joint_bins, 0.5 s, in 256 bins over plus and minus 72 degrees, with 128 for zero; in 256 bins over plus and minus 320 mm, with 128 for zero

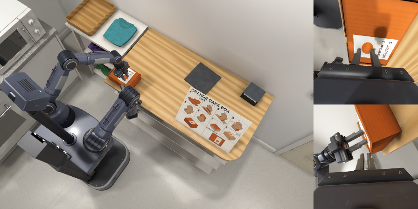R joints -2 51 -20 127 -64 -78 102, 456 -61 100, 58 80 -15, -29 4 -96, 8. L joints -31 55 -15 77 6 52 107, 535 -27 86, 0 -21 -98, 100 0 1, 27. Torso joints 572. Base. Camera -46 -700 1671, 31 22 -93, 56 -83 0

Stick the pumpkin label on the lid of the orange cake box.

130 115 120 133 116 127 135 112 128 118 126 129 126 137 127 156 128 128 128 128
